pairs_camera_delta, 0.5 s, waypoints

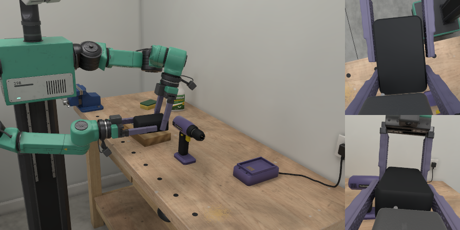R -80 30 1192, 93 -11 35, 37 34 -86, 80. L -46 27 1205, -26 93 25, -37 -34 87, 70. Camera 683, 2 -93 -36

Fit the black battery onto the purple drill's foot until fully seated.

R: position x=-1 y=+0 z=+0 rotation rx=+0.0 ry=+0.0 rz=-0.3 grip=-20 | L: position x=-1 y=-1 z=-1 rotation rx=-0.1 ry=+0.0 rz=+0.1 grip=-10
